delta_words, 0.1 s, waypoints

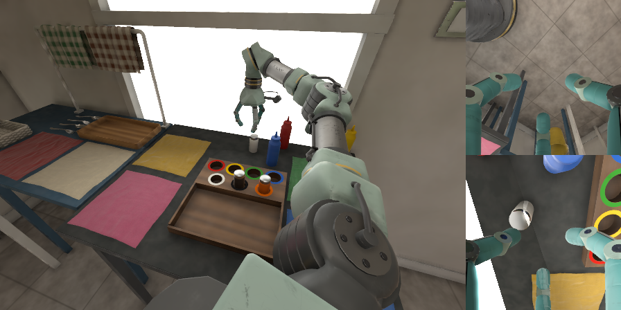R 70 371 668, 0 100 -1, -75 -1 -66, 59, tips 0 -38 146, 32 19 147, -33 19 146. L -496 327 -107, 0 100 0, -57 0 -82, 58, tips 0 37 146, 32 -19 147, -32 -19 147. Base. Head -55 38. Camera 526, 0 62 79, 100 0 0

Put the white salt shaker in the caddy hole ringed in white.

R right 20 down 20 away 25 tipaway 1 cw 2 open 1t500500500i500500500m500500500 L right 0 tipaway 0 close 1t500500500i500500500m500500500 B500500500
